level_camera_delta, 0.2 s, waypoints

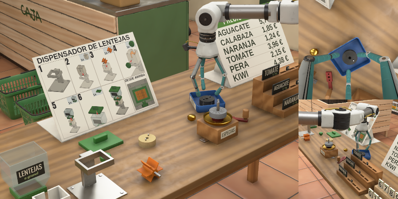R 192 759 1674, 0 100 0, 78 0 63, 64, tips 0 -38 199, 33 20 199, -33 20 199. Camera 818, -1 43 91, 100 3 0

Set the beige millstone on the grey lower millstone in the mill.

R469477462500500500502t500498501i501501500m499499500
